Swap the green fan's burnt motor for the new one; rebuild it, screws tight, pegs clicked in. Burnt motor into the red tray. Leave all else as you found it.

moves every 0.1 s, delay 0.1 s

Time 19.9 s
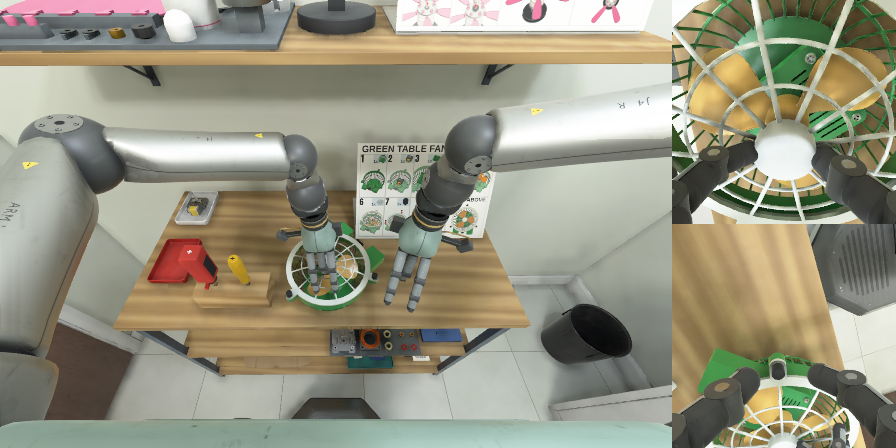C550 R536624323488599495475492404030t500475645i523602629m500523647r477602629e605520302 L498638334516599496502504600032t500526644i523421645m500476646r477421645e420545316 E500550

R484512499 L505498488
R490507499
L500498499500500500500
R499500499
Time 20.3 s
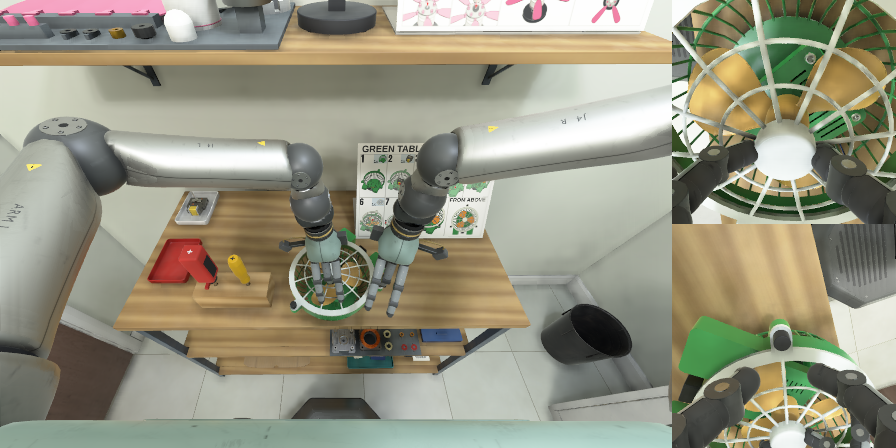C550 R530629323486599494476491403030t500475645i523602629m500523647r477602629e601522305 L499638330516599496500504600032t500526644i523421645m500476646r477421645e420545316 E500550

hold
Lt500472489i500501500m500540480r500501500
Lt500478492i500503501m500532486r500503501
Lt500484495m500523492
R500504498 Li500502501r500502501
R502512496500501500500 Li500501500r500501500
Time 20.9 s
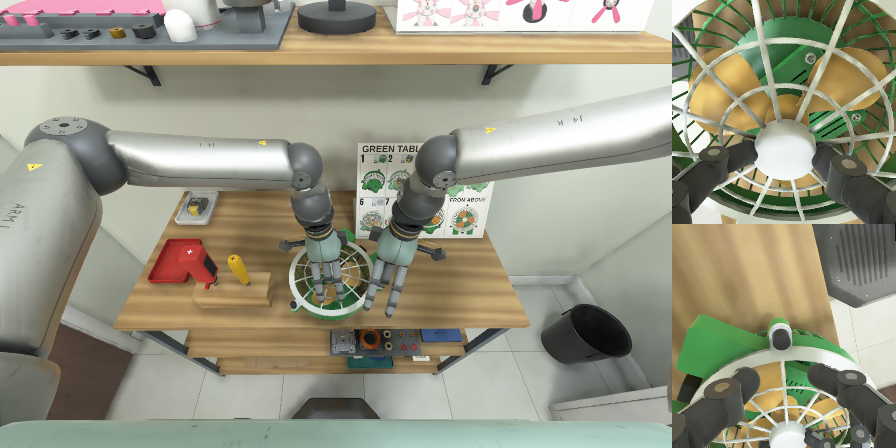C550 R530629323486599494476491403030t500475645i523602629m500523647r477602629e601523305 L499638330515599496500504600033t500527645i523423646m500476646r477423646e420545316 E500550

R502517495500502500500e500508503
R501517496
R500515498 Li500498499r500498499
R500514499
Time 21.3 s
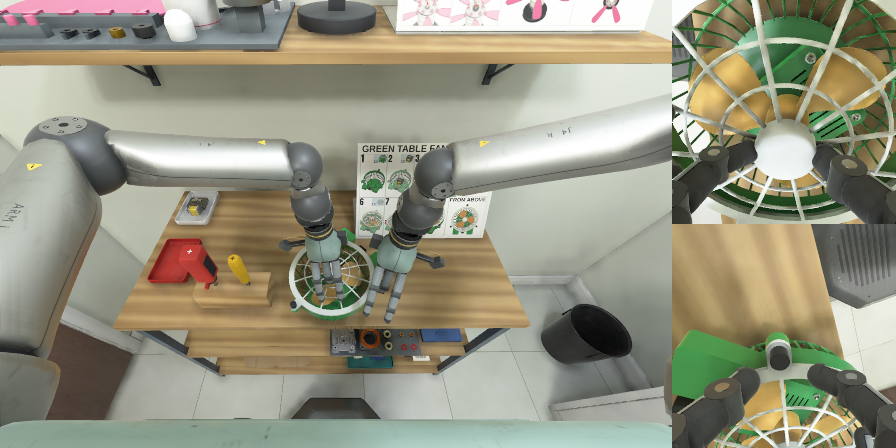C550 R530636322486599494474491404030t500475645i523602629m500523647r477602629e601527307 L499637330515599496500504600033t500527645i523424646m500476646r477424646e420545316 E500550

R499510499
R499504499
hold
hold
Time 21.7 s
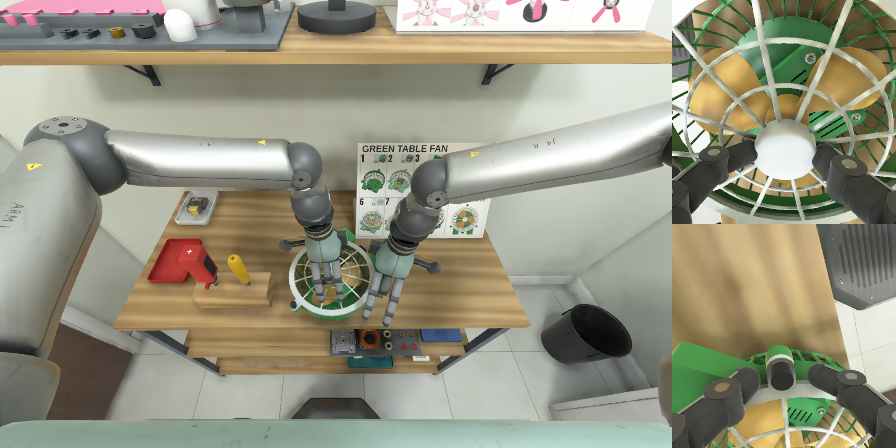C550 R530640322486599494474491404030t500475645i523602629m500523647r477602629e600529307 L499637330516599496500504600033t500527645i523423645m500476646r477423645e420545316 E500550

Rt500502500m500498500
Rt500505500m500495500
Rt500505500m500495500
Rt500505500m500495500
Rt500505500m500495500
Rt500505500m500495500
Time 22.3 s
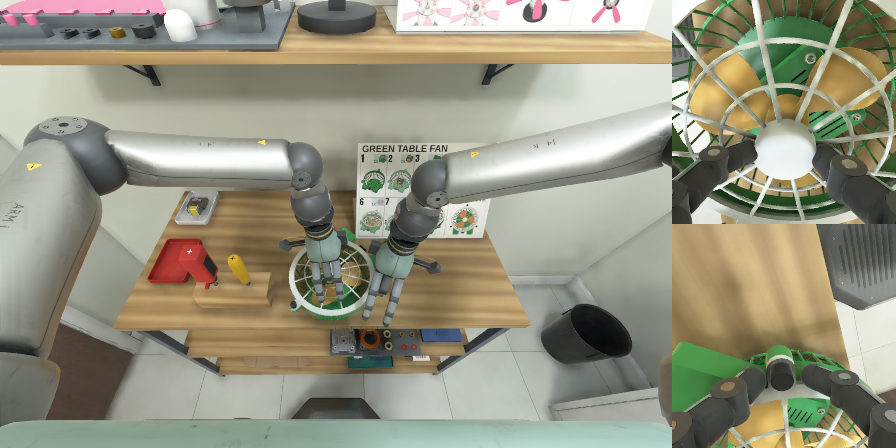C550 R530640322486599495474491404020t500480645i523602629m500518647r477602629e600529307 L499637330516599496500504600033t500527645i523423645m500476646r477423645e420545316 E500550

Rt500505500m500495500
Rt500505500m500495500
Rt500500499m500495500
Rt500507497i500499501m500490496r500499501
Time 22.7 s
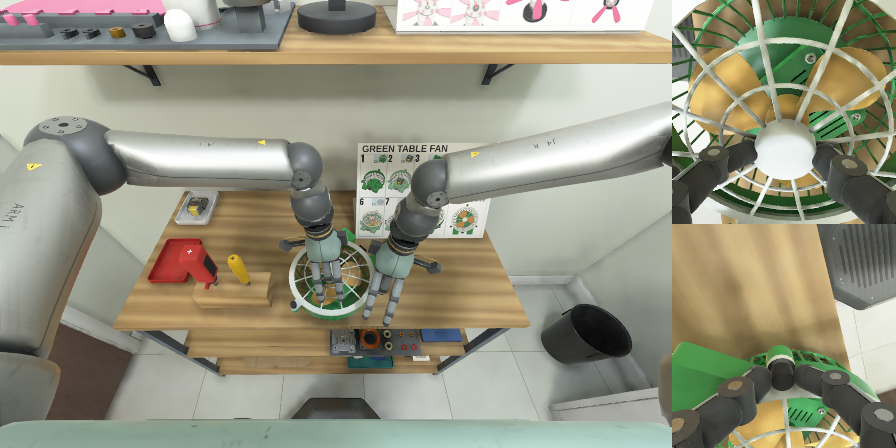C550 R530640322486599495474491404012t500484645i523602629m500513647r477602629e600529307 L499637330516599496500504600033t500527645i523423645m500476646r477423645e420545316 E500550

Rt500519491i500496503m500473485r500496503
Rt500529484i500494505m500460472r500494505
R500499499t500531482i500494505m500458468r500494505
Rt500531482i500494505m500457468r500494505
Ri500494505r500494505
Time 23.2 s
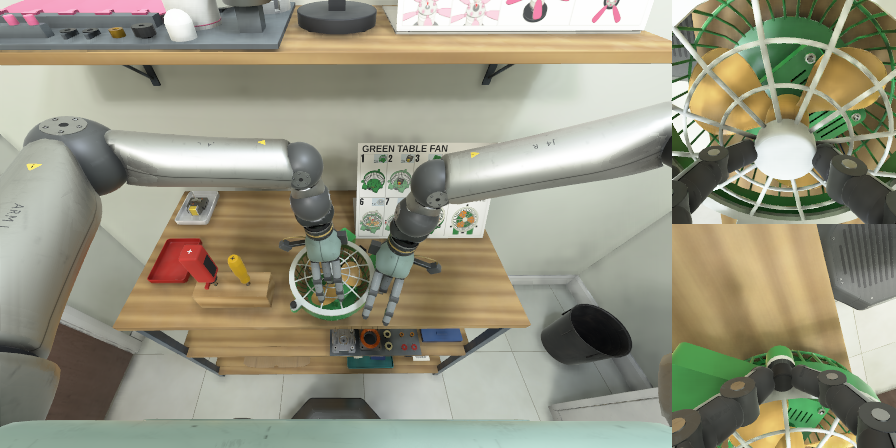C550 R530640322486599495474491404008t500486644i523597633m500511646r477597633e600529307 L499637330516599496500504600033t500527645i523423645m500476646r477423645e420545316 E500550

Ri500493504r500493504
Ri500493504r500493504
Ri500493504r500493504
Ri500493504r500493504
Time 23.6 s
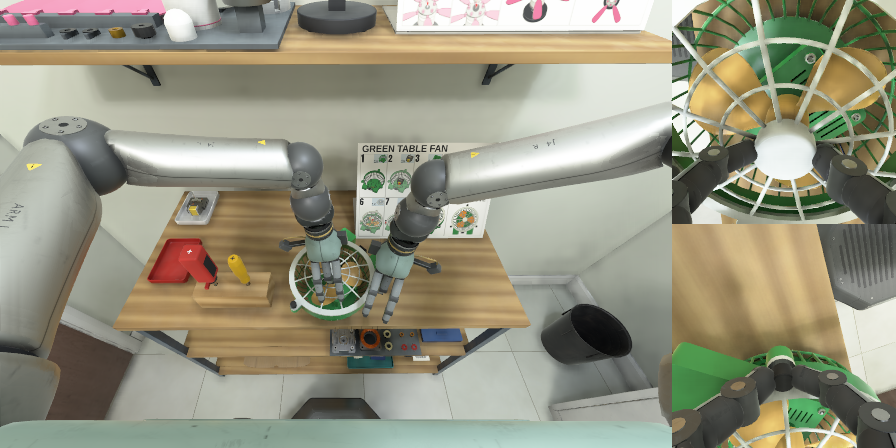C550 R530640322486599495474491404007t500486644i523589639m500511646r477589639e600529307 L499637330516599496500504600033t500527645i523423645m500476646r477423645e420545316 E500550

hold
R500498498i500493503r500493503
Ri500494503r500494503
R500498499 L499499499
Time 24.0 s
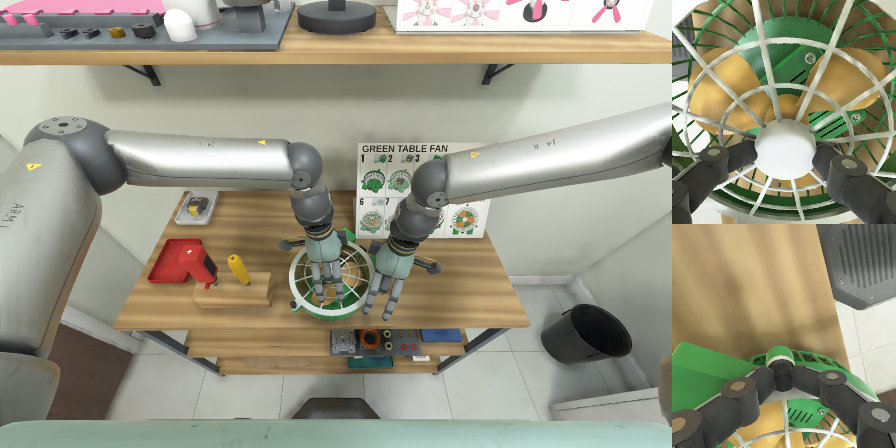C550 R530640322486599494474491404007t500486644i523581643m500511646r477581643e600529307 L499637330516599496500504600033t500527645i523423645m500476646r477423645e420545316 E500550

Lt500480494m500528489
Lt500481494m500527489
L500500499t500484495m500523491
L500503499
L500506499m500523492
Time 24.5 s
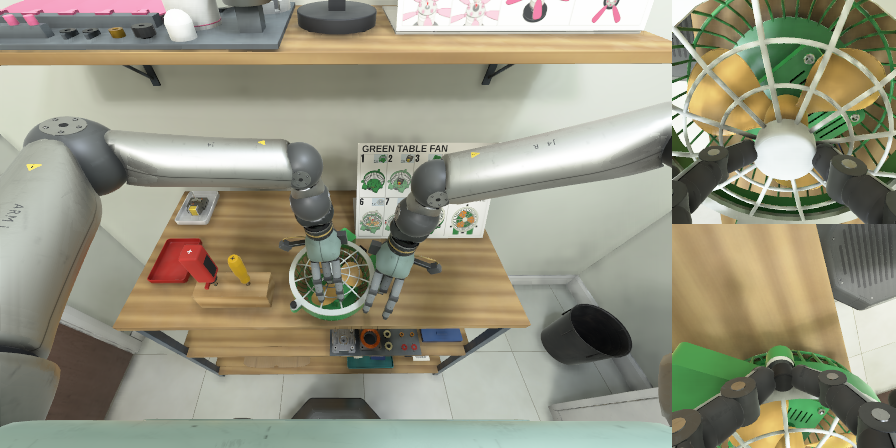C550 R530640322486599495474491404007t500486644i523578645m500511646r477578645e600529307 L499638330516599496500504600033t500527645i523423645m500476646r477423645e420545316 E500550

L499508499t500480493m500528489
R499496499 L499509499t500477492m500533487
R499493499 Lt500474490m500537483
R499490499 L500509498t500472488m500541480
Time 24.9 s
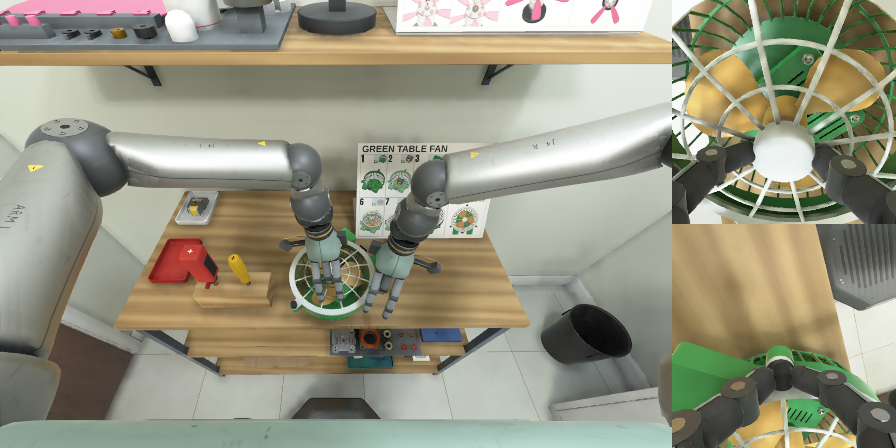C550 R531640322486599495474491404008t500486644i523578645m500511646r477578645e600529308 L499638331516599496501504600033t500526644i523423645m500475645r477423645e420546316 E500550

R499487499 Lt500469486m500545476
R499484499 Lt500468485m500547474
R500482499
R501489499
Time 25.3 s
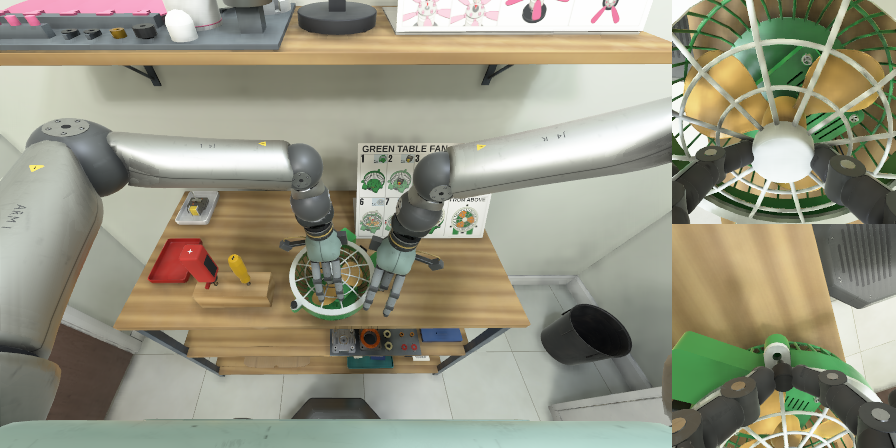C550 R530635322486599495474491404007t500486644i523578645m500511646r477578645e601527307 L500638331516599496501504600032t500525644i523423645m500475645r477423645e420546316 E500550

R500496500
hold
R500499500
hold
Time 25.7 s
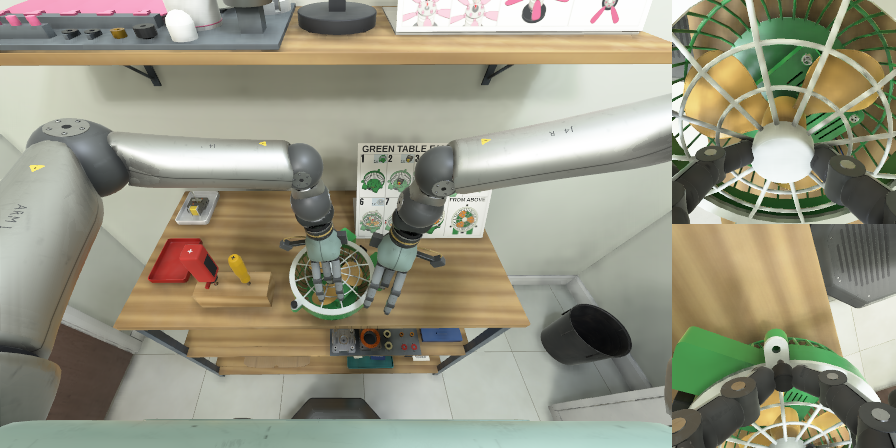C550 R531633322486599495474491404007t500486644i523578645m500511646r477578645e602525306 L500638331516599496501504600032t500525644i523423645m500475645r477423645e420546317 E500550

hold
hold
R500500501
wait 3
R510498504 L499502498
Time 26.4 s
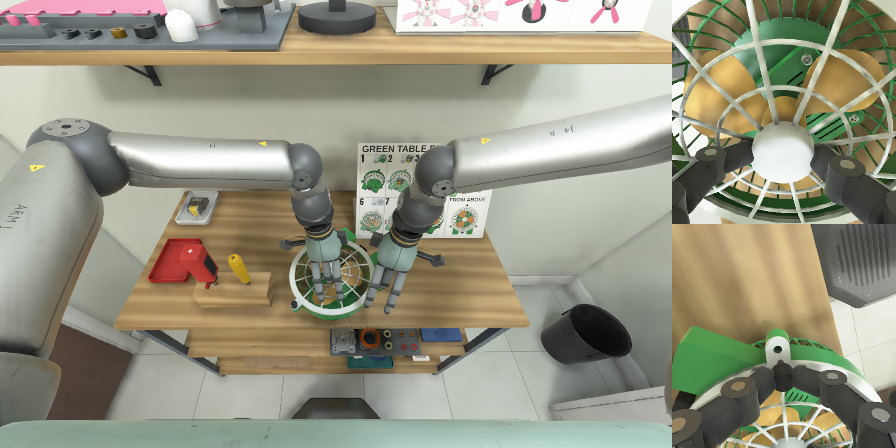C550 R531633323486599495474491404007t500486644i523578645m500511646r477578645e602525306 L500638331516599496501504600032t500525644i523423645m500475645r477423645e420546316 E500550

R521500509500499500500 L499497498
R527516511e514507494 L500497498
R526534510501499500500e510519499
R521544508501499500500e508535502 L500497498t500474489i500501501m500541480r500501501
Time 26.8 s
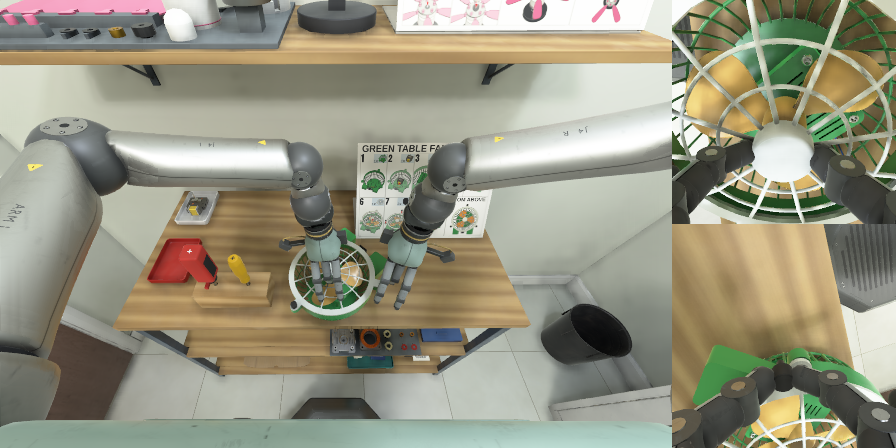C550 R539638326486599494475491404007t500486644i523578645m500511646r477578645e607529303 L499638331515599496500504600032t500525644i523423645m500475646r477423645e420545316 E500550

R516548505e506539503 Lt500479493i500504502m500533487r500504502
R509540502 Lt500484495m500526491
R503528500 Lt500480494i500501500m500531488r500501500
R500515499 Lt500476491i500498499m500535484r500498499
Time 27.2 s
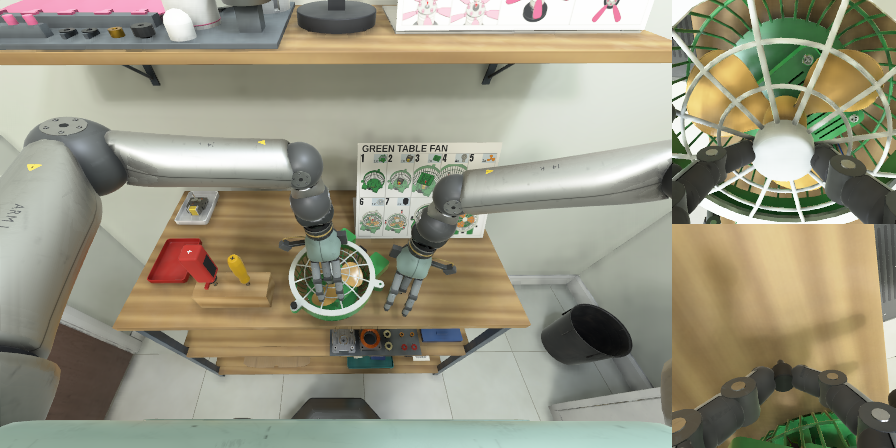C550 R545656328486599494476491403007t500486644i523578645m500511646r477578645e608542304 L499637330515599496500504600033t500526644i523426647m500475646r477426647e420545316 E500550

Lt500481494i500499499m500527490r500499499
Lt500484495i500499500m500523492r500499500
Li500499500r500499500
hold
hold
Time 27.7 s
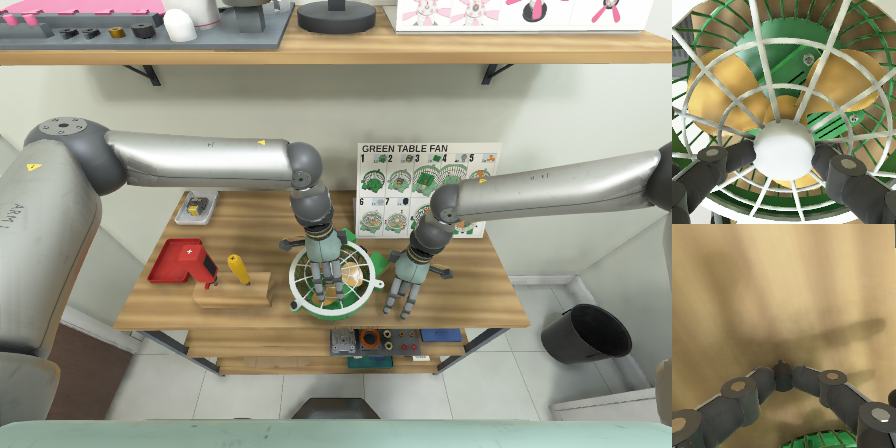C550 R545659328486599495476491403007t500486644i523578645m500511646r477578645e608542305 L499637331516599496500504600034t500526645i523423646m500475646r477424646e420545316 E500550

hold
R499499499 L499498500i500499499r500499499
Rt500529483m500457467
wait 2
R499502499 Lt500492498m500512497
R499505499 Lt500501500m500501500
R500506499 Li500501500m500499500r500501500
R500505499e499508501 L500499499t500501500e501501500
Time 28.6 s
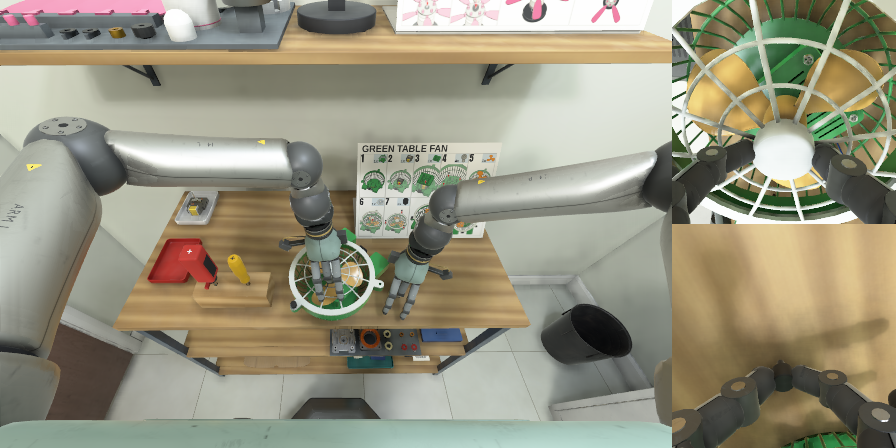C550 R545660329486599495476491403007t500486644i523578645m500511646r477578645e607544305 L499637331516599496500504600036t500527645i523423645m500473647r477423645e420545316 E500550

R500503499e500508500 Lt500501500e501503500
R500501499 Lt500501500m500500499
Lt500505500i500498500m500496500r500498500
Lt500507500i500486493m500493500r500486493
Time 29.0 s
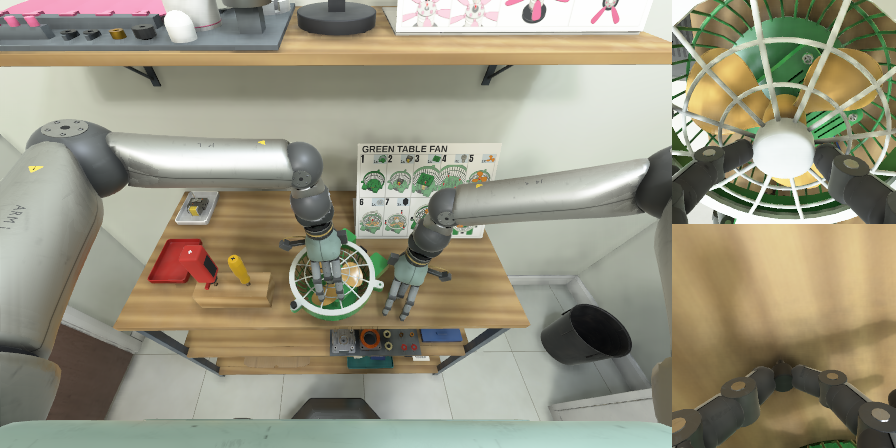C550 R545662329486599495476491403007t500486644i523578645m500511646r477578645e608546305 L499638331516599496500504600038t500529645i523424645m500472646r477424645e420546316 E500550

Lt500506500i500485492m500495500r500485492
Lt500503500i500484490m500497500r500484490
Li500486490r500486490
L499500498i500489492r500489492
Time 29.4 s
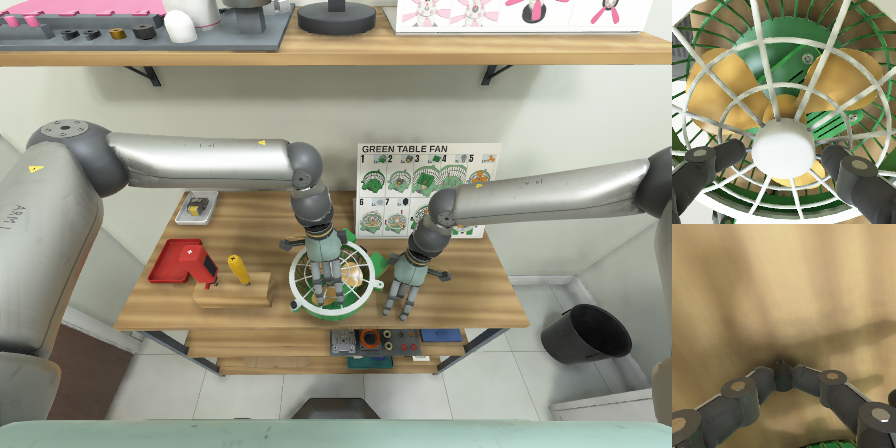C550 R545662329486599495476491403007t500486644i523578645m500511646r477578645e608546305 L499638331516599496500504600049t500534645i523409638m500467646r477409638e420546316 E500550

Li500494495r500494495
Li500497497r500497497
hold
Li500498499r500498499
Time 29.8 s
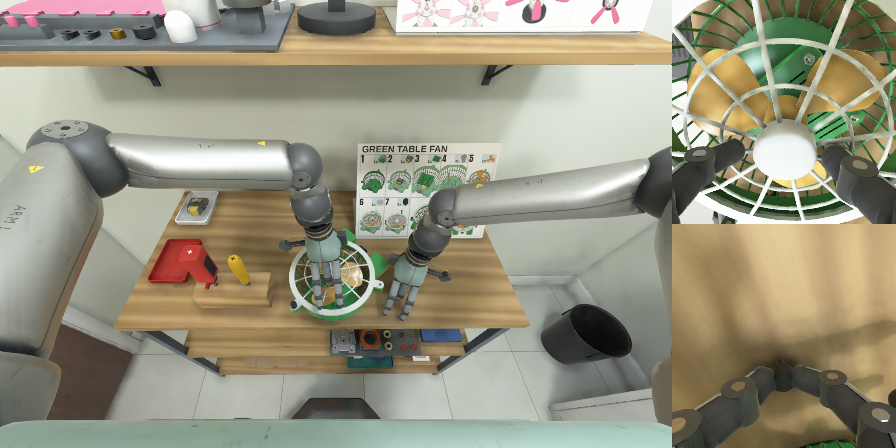C550 R545662329486599495476491403007t500486644i523578645m500511646r477578645e608546305 L499638331516599496500504600049t500534645i523399630m500467646r477399630e420546316 E500550

Li500499500r500499500
R499500499
hold
hold
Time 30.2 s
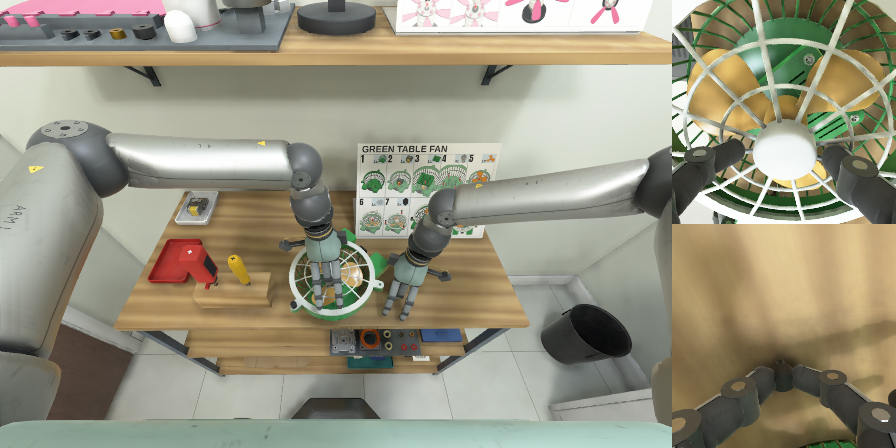C550 R545662329486599495476491403007t500486644i523578645m500511646r477578645e608546305 L499638331516599496500504600049t500534645i523398629m500467646r477398629e420546316 E500550

hold
Rt500516493m500475486
Rt500499500m500499500
Rm500500501
Rt500499500m500500499
Rm500500499
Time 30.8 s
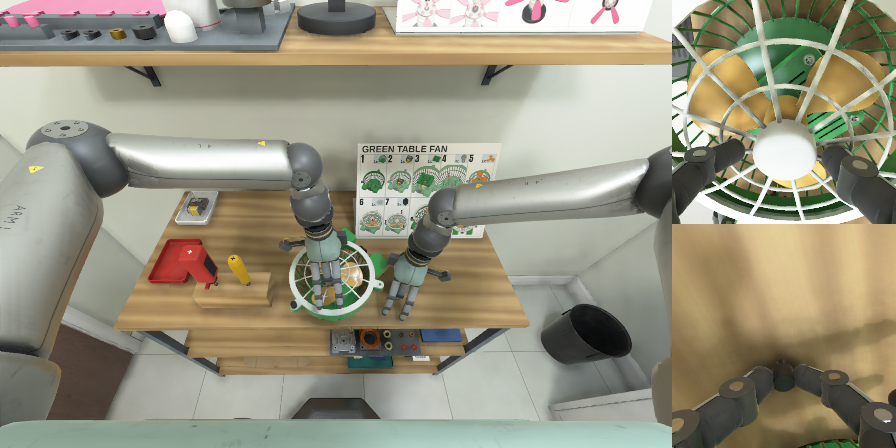C550 R545662329486599495476491403011t500484644i523578645m500513647r477578645e608546305 L499638331516599496500504600049t500534645i523398629m500467646r477398629e420546316 E500550

Rt500499500m500500499
Rt500495500i500502499m500504500r500502499
Rt500489500i500512493m500510500r500512494
Ri500514492r500514492
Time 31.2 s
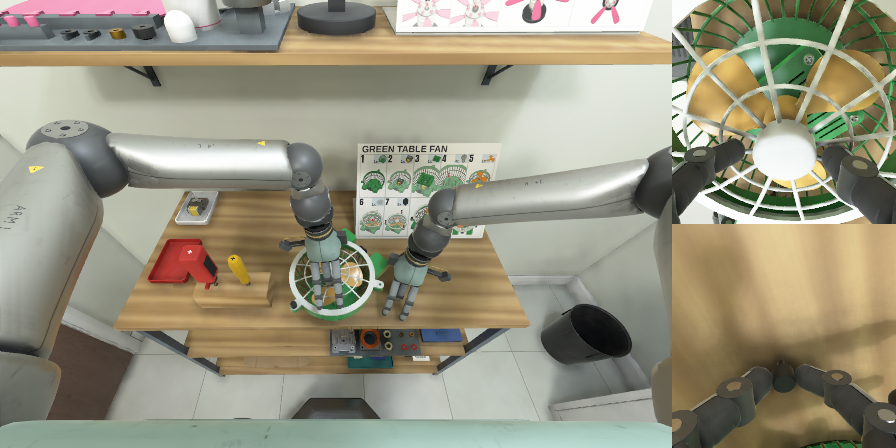C550 R545662329486599495476491403017t500482644i523579645m500516646r477579645e608546305 L499638331516599496500504600049t500534645i523398629m500467646r477398629e420546316 E500550

Rt500495500i500514492m500506500r500514492
Ri500514491m500502500r500513491
Ri500511492r500511492
Ri500507494r500508494
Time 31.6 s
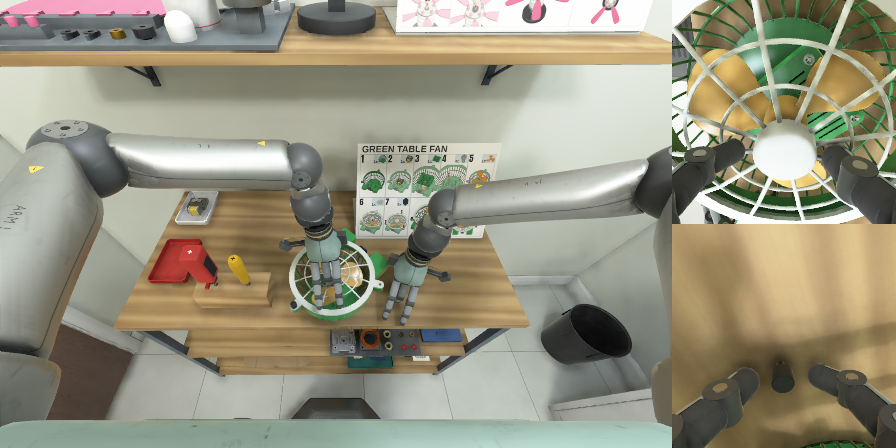C550 R545662329486599495476491403031t500475644i523597634m500523647r477596634e608546305 L499638331516599496500504600049t500534645i523398629m500467646r477398629e420546316 E500550

Ri500504497
hold
Rr500501499
Rr500502498
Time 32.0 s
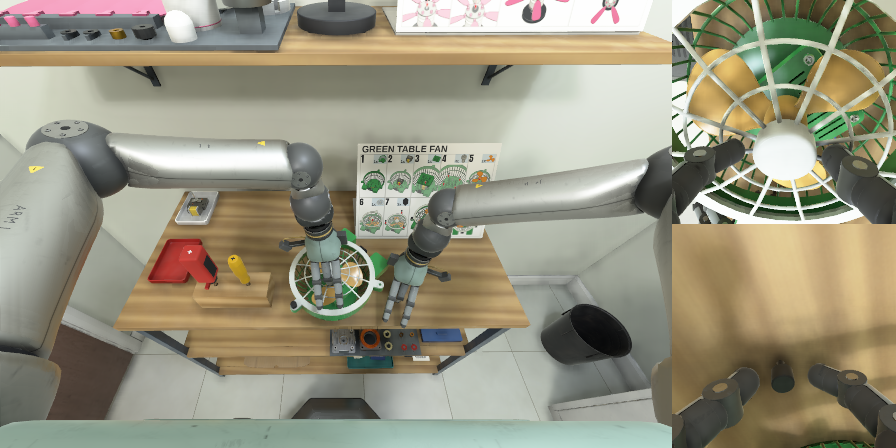C550 R545662329486599495476491403031t500475644i523602629m500523647r477601631e608546305 L499638331516599496500504600049t500534645i523398629m500467646r477398629e420546316 E500550

hold
hold
hold
hold
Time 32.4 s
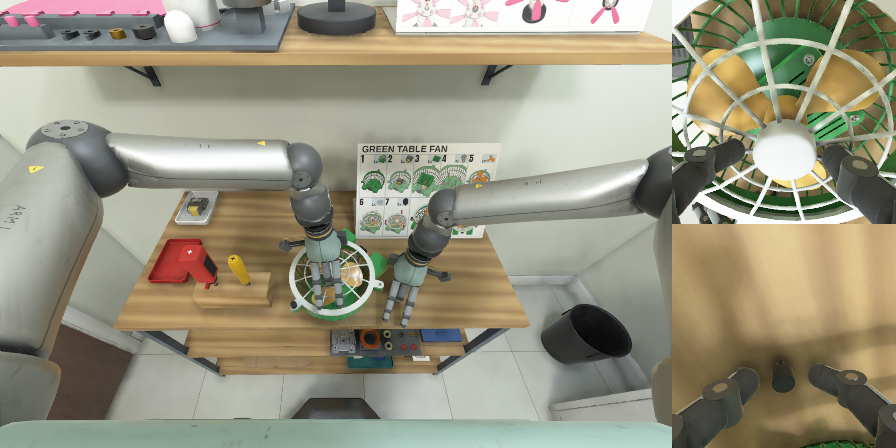C550 R545662329486599495476491403031t500475644i523602629m500523647r477601631e608546305 L499638331516599496500504600049t500534645i523398629m500467646r477398629e420546316 E500550

hold
hold
hold
hold
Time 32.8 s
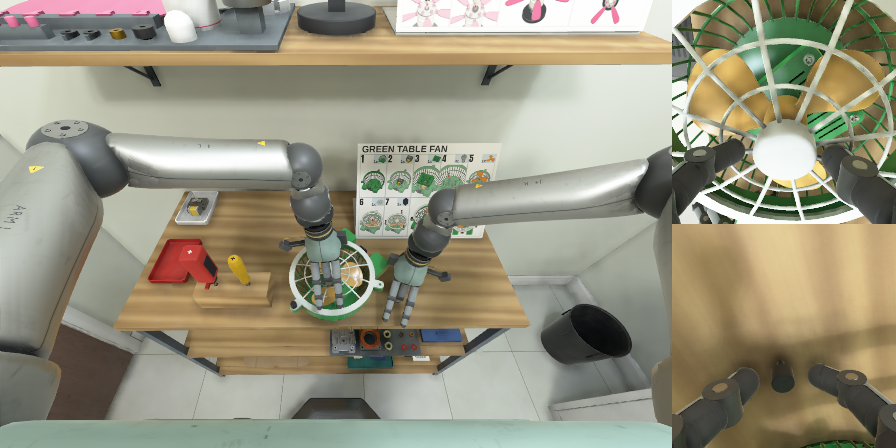C550 R545662329486599495476491403031t500475644i523602629m500523647r477601631e608546305 L499638331516599496500504600049t500534645i523398629m500467646r477398629e420546316 E500550

R500489499t500496500m500504500 L500489499t500497500m500503500
R500477499t500493500m500508500 L499479502500501500500t500495500m500506500e500481500
R500464499t500491500m500509500 L496475512500506500500m500509500e503471499
R499455498500499500500 L494479525499512501500t500495500m500504500e509474500
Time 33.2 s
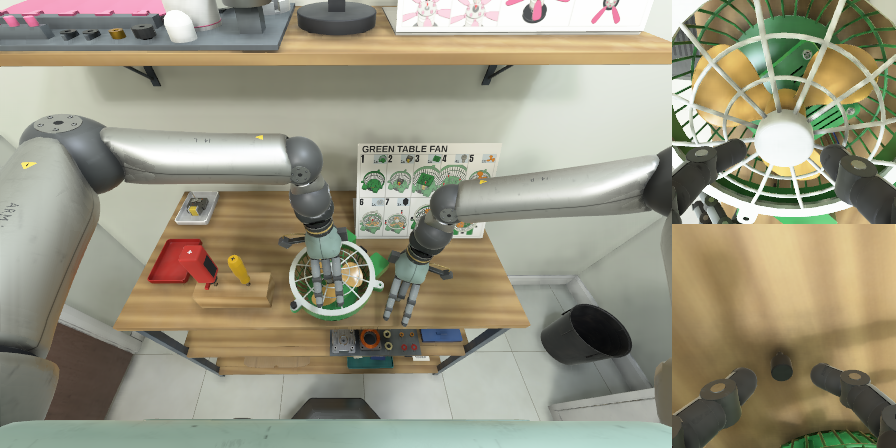C550 R545656328486599495476491403040t500471645i523602629m500528647r477601631e610541303 L499633332516599496501504600043t500531645i523398629m500471646r477398629e420539315 E500550

R497451499 L492489536498517502500t500495500m500504500
R491452500500498500500e498472497 L490498543498521502500t500495500m500503500
R476464500500496500500e485477507 L490503543498521502500t500493498i500501501m500512497r500501501
R460475500501494500500 L490503541499520502500t500499500i500500499m500500501r500500499
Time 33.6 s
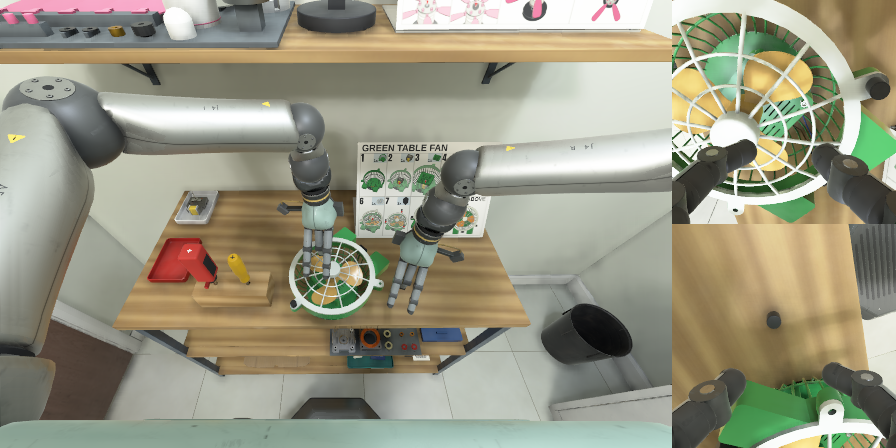C550 R542636329486599495478492403049t500466644i523602629m500533647r477601631e609530302 L495629348511599490528507596032t500526645i523398629m500476646r477398630e430534317 E500550

R452483500501493500500 L492504532500516501500t500496499m500505499
R450484500502493501500 L494504522500511501500t500501501m500496502
R451486499502493501500 L496503509i500498498m500498501r500498498
R451486499502492501500e459492515 L498500501501502500500i500498498r500498498
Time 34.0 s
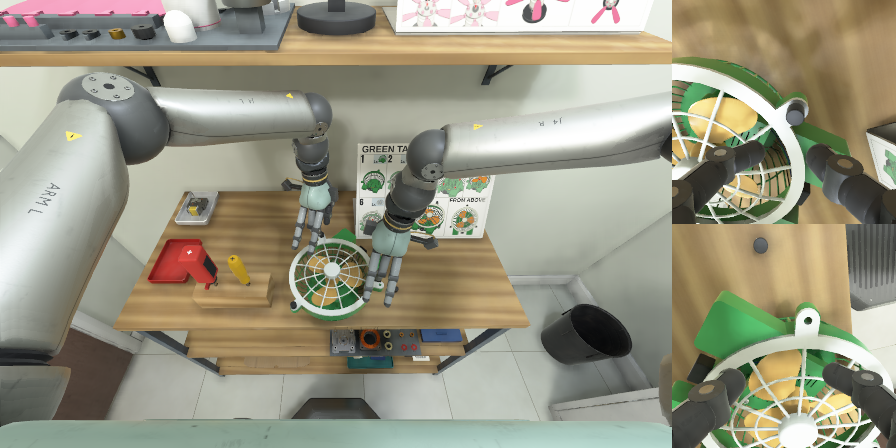C550 R525629329486599495487494401050t500465644i523602629m500533647r477601631e598527308 L493631360507599486546509588026t500523644i523401632m500480646r477401632e439534318 E500550

R455488500501493501500e461492512
R460489500501494501500 Lm500499500
R472492500501496501500 Li500498498r500495496
R483494500501497501500
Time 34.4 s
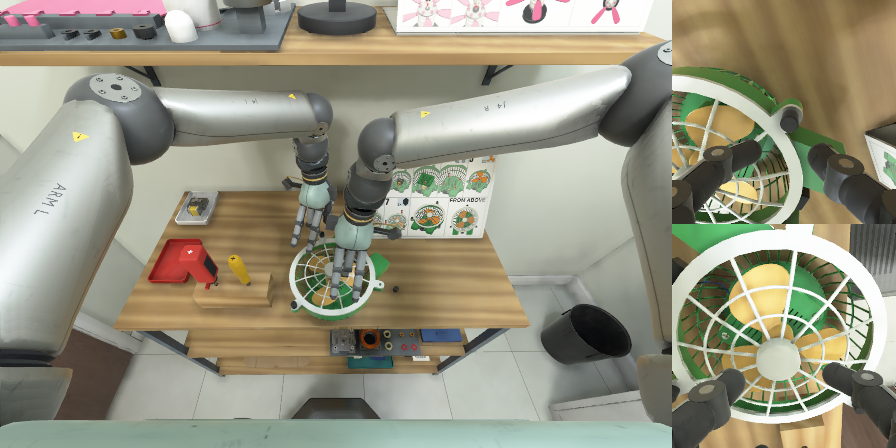C550 R506624330485599496497495400050t500465644i523602629m500533647r477601631e582524313 L493631360507599487547508588030t500525645i523402634m500478647r477403634e439534318 E500550

R493497499 Lr500496496
Lr500497497
Lr500497497
L500499499
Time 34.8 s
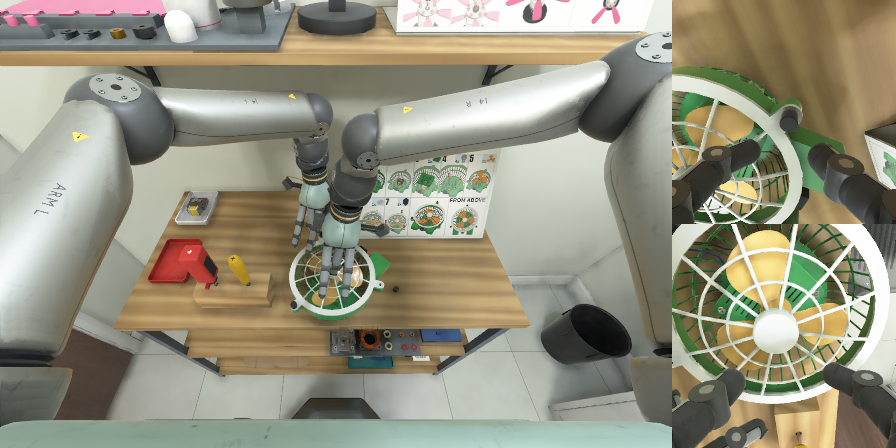C550 R501623330484599496500496400050t500465644i523602629m500533647r477601631e578524314 L493631360507599487547508588030t500525645i523404635m500477647r477401632e439534318 E500550

hold
hold
Li500496497r500496496
hold
hold
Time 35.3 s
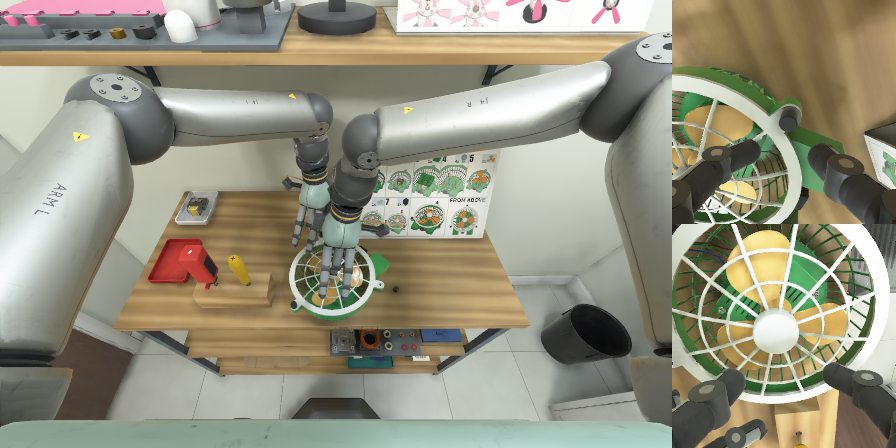C550 R501623330484599496500496400050t500465644i523602629m500533647r477601631e579524314 L493631361507599487547508588030t500525645i523402633m500477647r477400631e439534318 E500550

R501509500 L498506499i500496496
R501518500 L497513500500499500500i500496496
R500521500 L497515500
R500519500 L499514499i500497498
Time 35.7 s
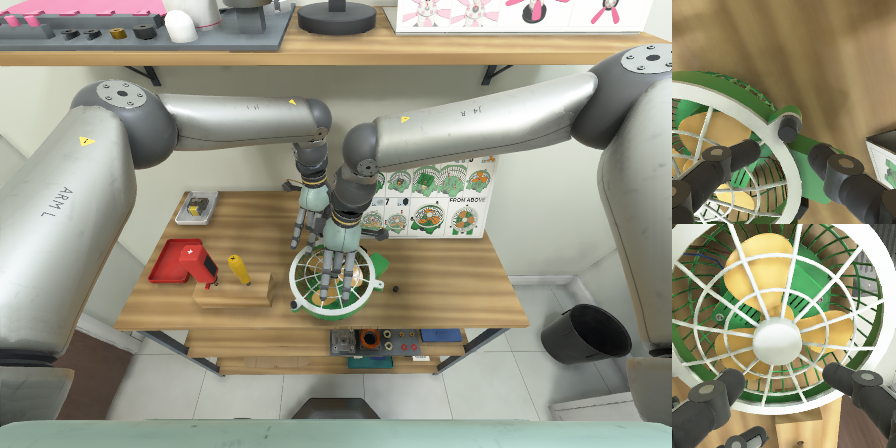C550 R501629330484599496500496400050t500465644i523602629m500533647r477601631e578528315 L492635361507599487547508588030t500525645i523401632m500477647r477400631e440537318 E500550

R500516499 L499512498
R500514499 L500511498i500496497
R500513499 L500507498i500498498
R500511498
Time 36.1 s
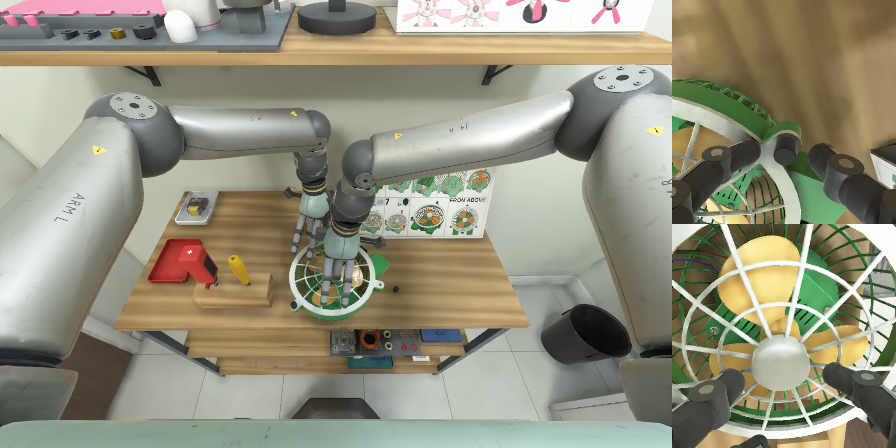C550 R501636330485599496500496400050t500465644i523602629m500533647r477601631e577532316 L492640361507599487546508588030t500525645i523398630m500477646r477400631e440540319 E500550

R500506499 Li500499499
hold
Li500497497
hold
Rt500501500m500498500r500502498 Lt500498500i500498498m500501500r500498498
Rt500504500m500495500 Lt500495500i500498498m500505500
Lt500495500
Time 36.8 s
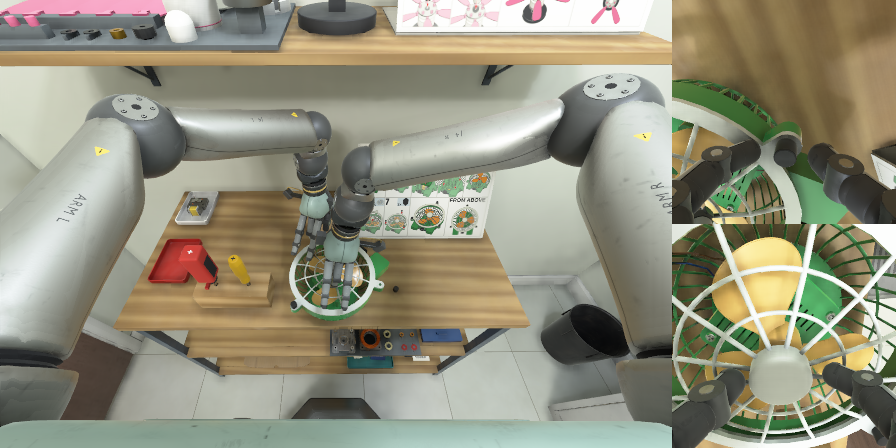C550 R501638330484599496500496400049t500466644i523602629m500532647r477601631e577533316 L492640361507599487546508588029t500524645i523399631m500477646r477400632e440540319 E500550

Rt500504500m500495500 Lt500495500r500497497
Rt500504500m500495500 Lt500495500m500504500
Rt500504500m500495500 Lt500495500m500504500
Rt500499500m500495500 Lt500495500m500504500
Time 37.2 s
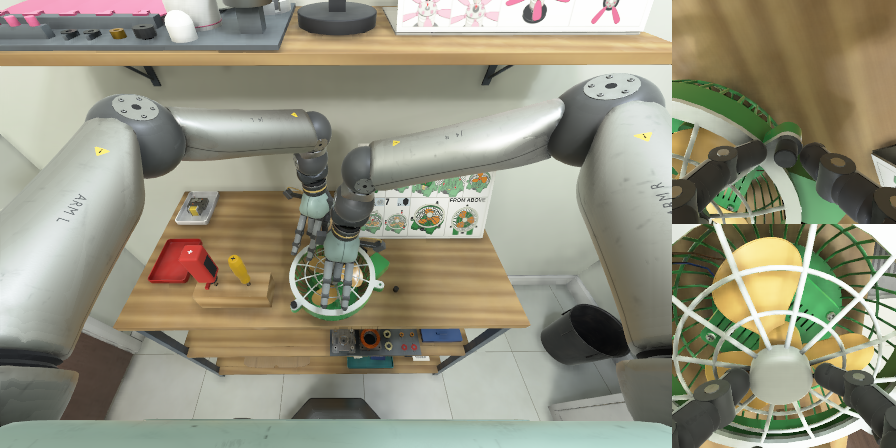C550 R501638330484599496500496400039t500470645i523602629m500526647r477600631e577533316 L492640361507599487547508588018t500518645i523400631m500482646r477401632e440540319 E500550

Rm500495500 Lt500495500m500504500
Rm500494499 Lt500494498i500498498m500508498
Rt500506499m500490497r500502498 Li500499499m500508497r500498498
Rt500520495i500497503m500472489r500499500 Lt500493497i500500499m500510496r500499499
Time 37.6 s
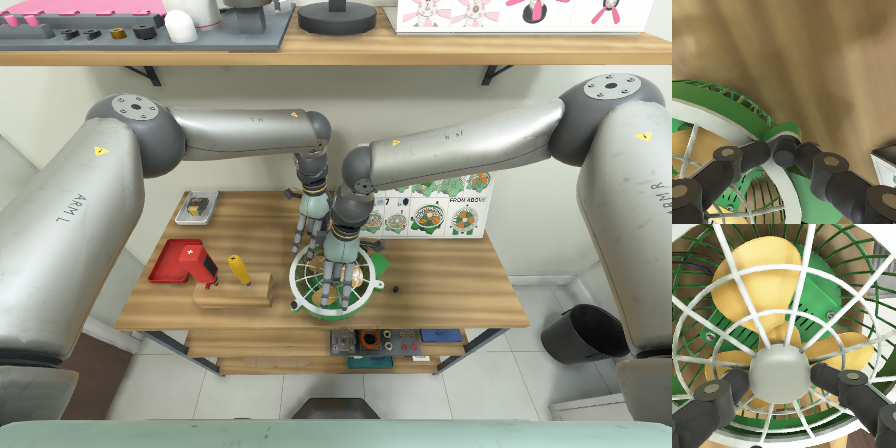C550 R501638330484599496500496400038t500469645i523602629m500524647r477600631e577533316 L492640361507599487547508588012t500516645i523400632m500486646r477401633e440540319 E500550

Rt500531488i500494505m500458476r500496503 Lt500492497i500501500m500509497r500499499
Rt500533486i500494505m500454472r500494504 Lt500491497m500510497r500499499
Rt500533486i500494505m500453471r500495503 Li500499499m500511496r500499499
Ri500494505r500497502 Lt500490496m500513495r500499499
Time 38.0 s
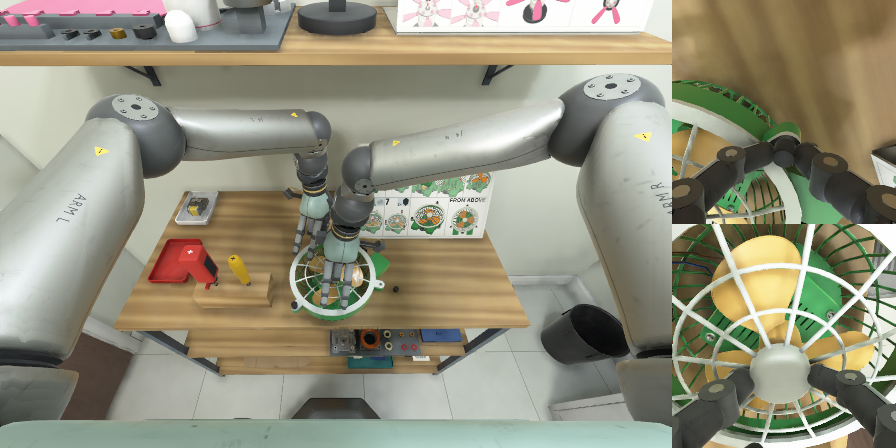C550 R501638330484599496500496400033t500472644i523598633m500522646r477593637e577533316 L492640361507599487546508588010t500515645i523405636m500487646r477403634e440540318 E500550

Ri500493505
Rt500532486r500501499 Lt500489495i500497498m500515494r500499499
Lt500491496i500498498m500512495
Ri500496502 Lt500497499i500499499m500504499r500499499
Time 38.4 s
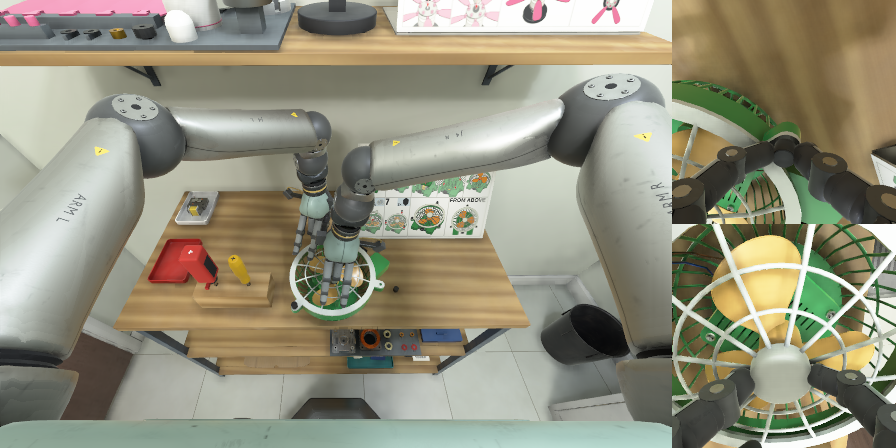C550 R501638330484599496500496400032t500472644i523590639m500522646r477586642e577533316 L492640361507599487546508588010t500514645i523405636m500487646r477406636e440540318 E500550

Lt500501500i500501501m500499500
Ri500495503 Li500504503
Ri500495503 Lt500501500i500503502m500499500r500497498
Lt500501500i500501500m500499500
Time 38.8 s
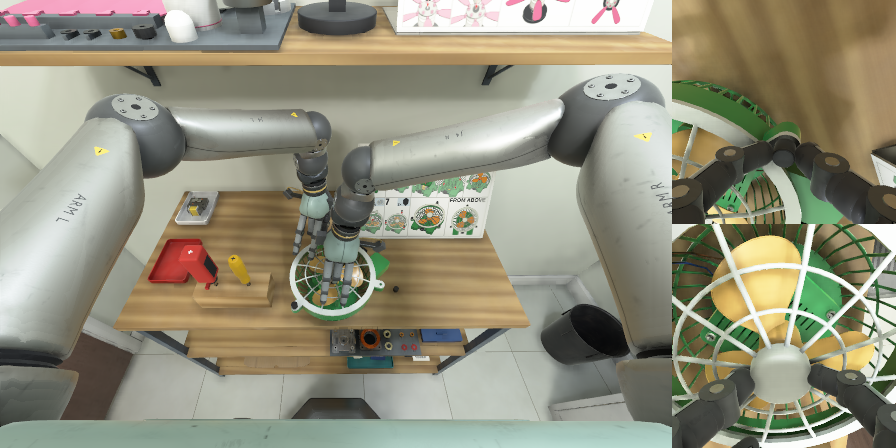C550 R501638330484599496500496400032t500472644i523585642m500522646r477584643e577533316 L492640361507599487547508588013t500516645i523407637m500486646r477408638e440540318 E500550

Lt500503500i500498499m500497500
Rt500527490i500498501m500459478r500504498 Lt500504500m500496500
Rt500526490m500460479 Lm500496500
Rt500529488m500457475 Lt500501500i500501501m500498500
